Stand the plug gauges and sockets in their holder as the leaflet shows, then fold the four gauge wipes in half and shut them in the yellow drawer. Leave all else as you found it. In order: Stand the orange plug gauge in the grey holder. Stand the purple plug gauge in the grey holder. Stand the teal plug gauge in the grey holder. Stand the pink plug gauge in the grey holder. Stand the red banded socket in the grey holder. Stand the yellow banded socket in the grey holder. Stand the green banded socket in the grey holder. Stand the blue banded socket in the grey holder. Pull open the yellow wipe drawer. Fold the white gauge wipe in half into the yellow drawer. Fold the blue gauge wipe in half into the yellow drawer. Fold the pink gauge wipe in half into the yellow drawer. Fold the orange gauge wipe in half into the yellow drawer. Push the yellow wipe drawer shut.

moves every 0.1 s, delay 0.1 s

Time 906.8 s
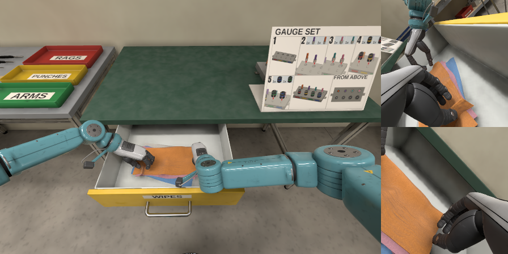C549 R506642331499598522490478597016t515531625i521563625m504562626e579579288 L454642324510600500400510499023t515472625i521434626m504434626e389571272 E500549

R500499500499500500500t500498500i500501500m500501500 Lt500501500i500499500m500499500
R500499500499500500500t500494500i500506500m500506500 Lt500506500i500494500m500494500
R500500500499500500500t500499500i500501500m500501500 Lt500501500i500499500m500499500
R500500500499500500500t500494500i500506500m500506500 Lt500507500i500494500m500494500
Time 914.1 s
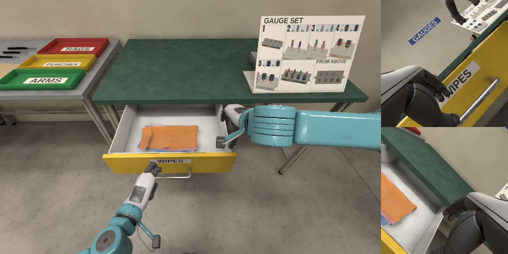C549 R529597330498599516490483598082t516499625i521595626m504595626e605553287 L471634307510576564487565425036t515479625i521428626m504428625e409605211 E500549

hold
L500501500
hold
hold
hold
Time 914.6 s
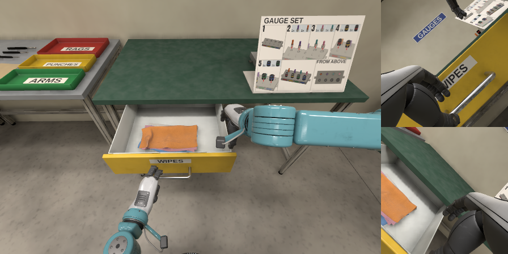C549 R529596330498599517490483598082t516499625i521595626m504595626e605553287 L472636307508575565491566425036t515479625i521428626m504428625e411605210 E500549

hold
L500499499
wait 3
L501503503t500499500i500501500m500501500
L501506506
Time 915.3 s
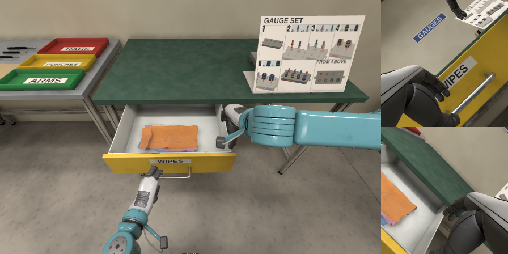C549 R529596330498599517490483598082t516499625i521595626m504595626e605553287 L472637307508575565491566425036t515478625i521428626m504428625e411605210 E500549

L501508508
L501508508
L501508508
L502508508
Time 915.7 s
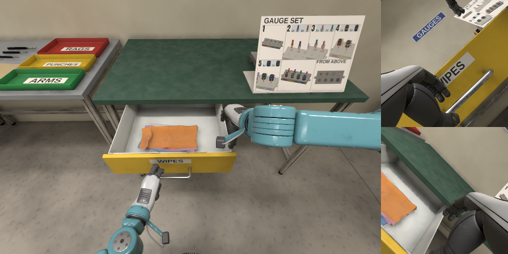C549 R529596330498599517490483598082t516499625i521595626m504595626e605553287 L472640311508575565491566425034t515478625i521429626m504429625e413607213 E500549

L502508508
L501507507
L500505504
hold
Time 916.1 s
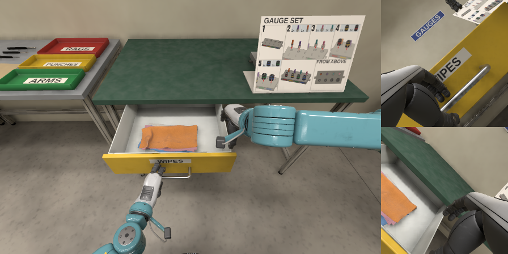C549 R529596330498599517490483598082t516499625i521595626m504595626e605553287 L473643313508575565491566425034t515478625i521429626m504429625e414608215 E500549

hold
Lt500497500i500504500m500502500
Lt500495500i500506500m500504500
Lt500495500i500506500m500504500
Lt500495500i500506500m500504500
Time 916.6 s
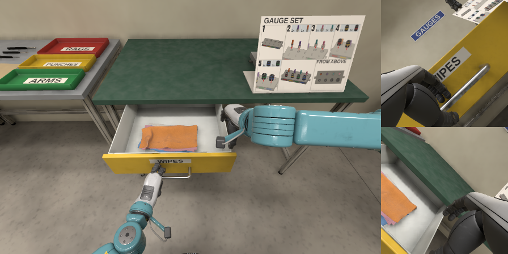C549 R529596330498599517490483598082t516499625i521595626m504595626e605553287 L473643313508575565491566425026t515474625i521434626m504432625e414608215 E500549

Lt500495500i500506500m500504500
Lt500495500i500506500m500504501
Lt500496500i500507500m500504501
Lt500495500i500507500m500505500
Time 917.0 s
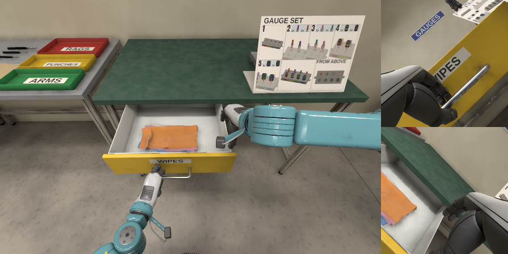C549 R529596330498599517490483598082t516499625i521595626m504595626e605553287 L473643313508575565491566425014t516468625i521442626m504437626e414608215 E500549

Lt499495500i500507500m500506500
Lt499495500i500506499m500506499
Lt500500499i500502499m500506500
Lm500506500
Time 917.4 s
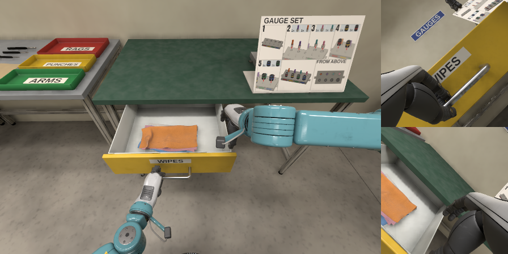C549 R529596330498599516490483598082t516499625i521595626m504595626e605553287 L473643313508575565491566425006t515466625i522446626m504444625e414608215 E500549

Lt500500499m500505500
Lt500492499i499507498m500501499
Lt501483495i499513495m500502497
Lt502474490i498519492m500505496
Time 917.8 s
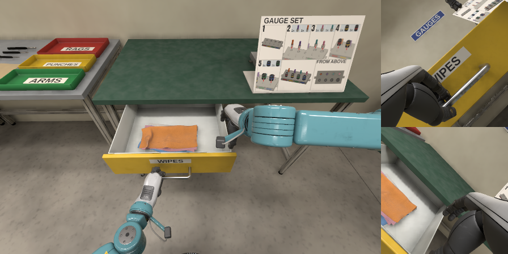C549 R529596330498599516490483598082t516499625i521595626m504595626e605553287 L473643314508575565491566425002t515464624i521446626m504448625e414608215 E500549

Lt503474489i498519491
Li497519491
Lt502476490
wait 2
L501498502
